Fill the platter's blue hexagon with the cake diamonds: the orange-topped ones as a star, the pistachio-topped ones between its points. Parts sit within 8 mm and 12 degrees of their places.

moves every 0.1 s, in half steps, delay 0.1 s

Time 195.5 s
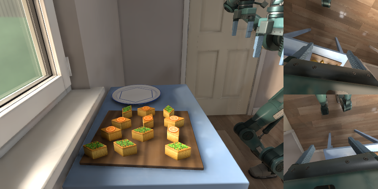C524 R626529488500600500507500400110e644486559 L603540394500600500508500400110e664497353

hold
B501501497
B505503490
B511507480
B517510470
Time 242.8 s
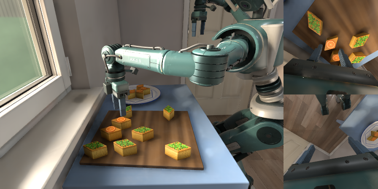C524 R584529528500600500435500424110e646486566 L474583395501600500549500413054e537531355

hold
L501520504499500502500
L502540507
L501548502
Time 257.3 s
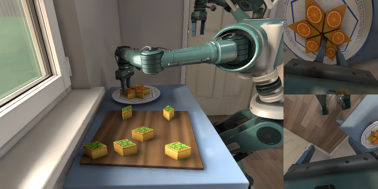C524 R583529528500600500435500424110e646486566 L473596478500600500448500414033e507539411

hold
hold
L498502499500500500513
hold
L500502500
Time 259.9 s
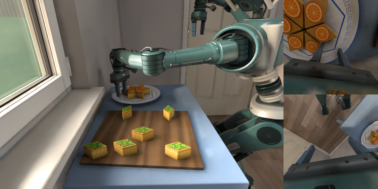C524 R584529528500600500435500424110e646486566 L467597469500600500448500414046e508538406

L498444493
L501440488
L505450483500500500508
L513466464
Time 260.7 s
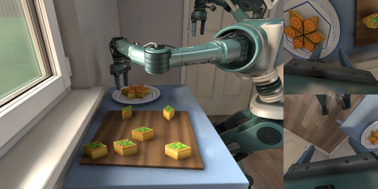C524 R583529528500600500435500424110e646486566 L471583455500600500449500414054e511534392

L533500395
L533500393
L531500393498498499500
L531500392
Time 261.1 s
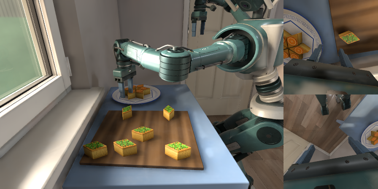C524 R583529528500600500435500424110e646486566 L479583432500600501449500414054e522533371

L533502395
L533502395
L533500393e580494440
L533500393500498500500e582498449
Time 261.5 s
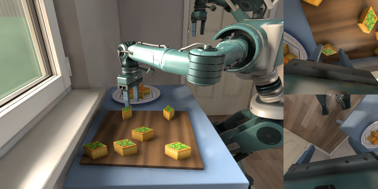C524 R584529528500600500435500424110e646486566 L486583408500600500450500414054e538531355

L530500396e582500455
L527500406e572496467
L525500420
L519502441
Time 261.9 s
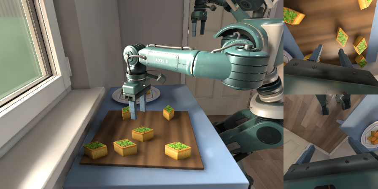C524 R584529528500600500435500424110e646486566 L493583386499600501451500413054e556530345

L512500460
L504500480
hold
L500500500
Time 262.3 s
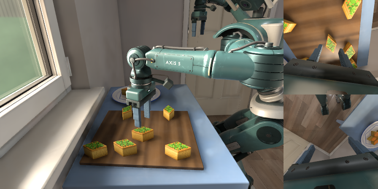C524 R584529528500600500435500424110e646486566 L496583377500600500451500413054e563529343

hold
L500502500
L500518500
L498536499498502499500
L498546499
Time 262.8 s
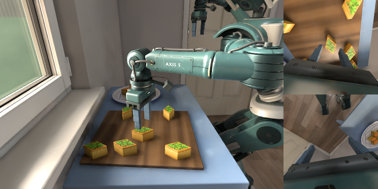C524 R584529528500600500435500424110e646486566 L496586376500600500450500413054e563529343

L498546499500500500497
L500536500
L500524500500500500497
hold
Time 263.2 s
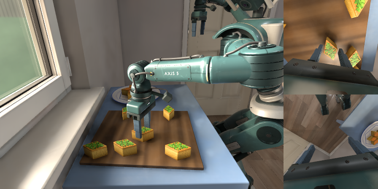C524 R584529528500600500435500424110e646486566 L496595376500600500450500413049e562529343

L500502500500500500497
hold
L500500500500500500497
hold
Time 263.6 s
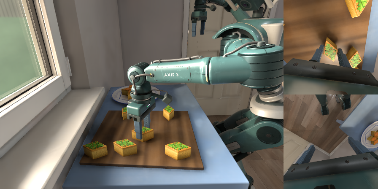C524 R584529528500600500435500424110e646486566 L496595376500600499450500413043e562529343

L500500500500500500497
hold
L499500502500500500497
hold
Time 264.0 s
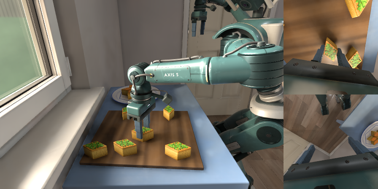C524 R584529528500600500435500424110e646486566 L496596376500600499450500413040e562529343

L500500500
hold
L500500500502500501497
hold
L500486500
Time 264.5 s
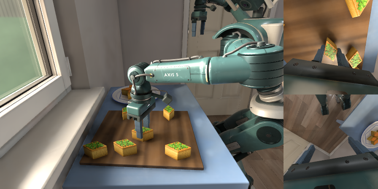C524 R584529528500600500435500424110e646486566 L496595376500600500450500413038e562529343

L500462500e507504498
L501444504500500500497e507506498
L499438510e496506501
L497448526e484498506
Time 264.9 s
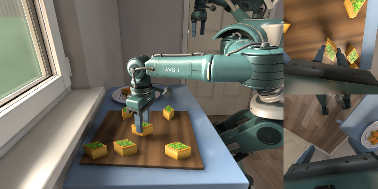C524 R584530528500600500435500424110e646487566 L496588377500600500450500413036e563530343

L493466552e468500509
L491484574500502500497
L485492594
L486498604
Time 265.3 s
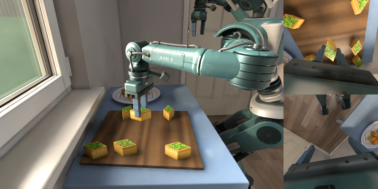C524 R584529528500600500435500424110e646486566 L494580387500600500450500414035e556530345

L488500607
L488500607
L486500606
L485500608500500500497
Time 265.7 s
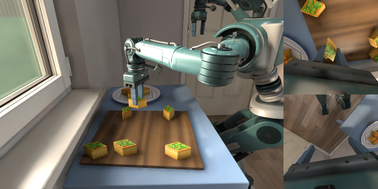C524 R584529528500600500435500424110e646486566 L491580410500600500449500414034e540530353

L486498606
L486498606500502500500
L486500606
L487506600
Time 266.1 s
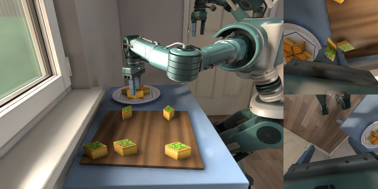C524 R584529528500600500435500424110e646486566 L488580434500600500449500414033e523532369

L489516588502500501500
L492522571
L494522550
L496516528
